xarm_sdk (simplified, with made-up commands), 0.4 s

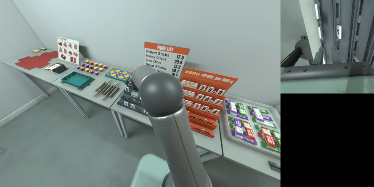R 409 388 120, 0 0 -100, 100 0 0, 22. Base. Camera 5 183 684, 62 29 -73, 42 -91 0
arm.set_servo_cartesian([409.0, 388.2, 119.9, -179.9, 0.2, 90.3])
arm.set_gripper_position(169)
base.move(0.0, 0.0, 0.0)

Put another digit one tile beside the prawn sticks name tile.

arm.set_servo_cartesian([391.3, 474.5, 91.8, -180.0, 0.0, 90.3])
base.move(0.0, -0.1, 0.0)
